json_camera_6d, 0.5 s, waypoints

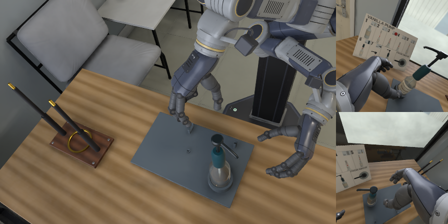R 73 1 587, 31 70 64, -91 41 -1, 58, tips 15 10 124, 24 83 126, 6 83 125, -10 41 64, -21 38 58. L 252 107 681, -75 41 52, -7 -83 55, 75, tips 15 -2 124, 21 -92 126, 4 -91 125, -12 -91 122, -28 -93 107. Base. Camera 842, -19 -53 -83
{"right": {"position": [0.073, 0.001, 0.587], "rotation": [0.272, 0.577, -0.770, -0.910, 0.414, -0.012], "gripper": 0.058, "thumb": [0.015, 0.010, 0.124], "index": [0.024, 0.083, 0.126], "middle": [0.006, 0.083, 0.125], "ring": [-0.010, 0.041, 0.064], "little": [-0.021, 0.038, 0.058]}, "left": {"position": [0.252, 0.107, 0.681], "rotation": [-0.653, -0.378, -0.656, -0.070, -0.833, 0.549], "gripper": 0.075, "thumb": [0.015, -0.002, 0.124], "index": [0.021, -0.092, 0.126], "middle": [0.004, -0.091, 0.125], "ring": [-0.012, -0.091, 0.122], "little": [-0.028, -0.093, 0.107]}, "base": [0.000, 0.000, 0.000]}

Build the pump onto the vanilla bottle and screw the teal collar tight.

{"right": {"position": [0.044, -0.035, 0.607], "rotation": [0.308, 0.388, -0.869, -0.878, 0.469, -0.102], "gripper": 0.058, "thumb": [0.015, 0.010, 0.124], "index": [0.024, 0.084, 0.126], "middle": [0.006, 0.084, 0.125], "ring": [-0.010, 0.041, 0.066], "little": [-0.021, 0.039, 0.059]}, "left": {"position": [0.259, 0.104, 0.676], "rotation": [-0.655, -0.377, -0.655, -0.070, -0.833, 0.549], "gripper": 0.075, "thumb": [0.015, -0.002, 0.124], "index": [0.021, -0.092, 0.126], "middle": [0.004, -0.091, 0.125], "ring": [-0.012, -0.092, 0.122], "little": [-0.028, -0.093, 0.107]}, "base": [0.000, 0.000, 0.000]}
